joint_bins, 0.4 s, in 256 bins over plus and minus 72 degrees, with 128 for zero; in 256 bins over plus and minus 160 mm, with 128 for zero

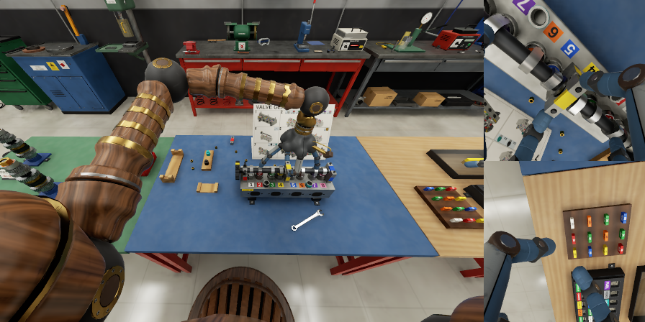R joints 93 107 -95 83 107 -87 31, 499 -795 259, 0 0 -100, 74 -67 0, 39, tips 0 -29 179, 145 0 158, 0 29 178, -140 0 163. L joints 12 101 -97 100 102 -84 96, 576 -108 173, -4 4 -100, -99 -16 3, 58, tips 0 40 178, 116 0 177, 0 -38 178, -116 0 177. Torso joints 271. Base. Head 10 48. Camera 112 10 693, 65 12 -75, 18 -98 0

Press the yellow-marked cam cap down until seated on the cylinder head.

128 128 128 128 128 128 128 51 128 128 128 128 128 128 128 128 128 128 128 128 133 128 129 138 124 133 134 56 128 127 128 128 128 128 130 126 129 128 128 128 128 128 128 128 128 128
